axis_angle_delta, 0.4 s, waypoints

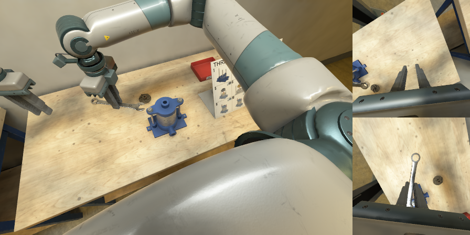R 511 19 235, 1 0 -100, 81 -59 1, 17. L 603 272 236, 0 0 -100, 42 91 0, 30. Base. Head -28 60. Camera 116 -30 689, 44 -24 -86, -47 -88 0

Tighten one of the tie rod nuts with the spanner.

right position: -1.3 1.2 -4.3; rotation: 0.00 0.03 1.00 18.6; gripper: 0.0
left position: 0.0 0.0 0.0
base: 0.0 0.0 0.0
head: 0.1 0.0
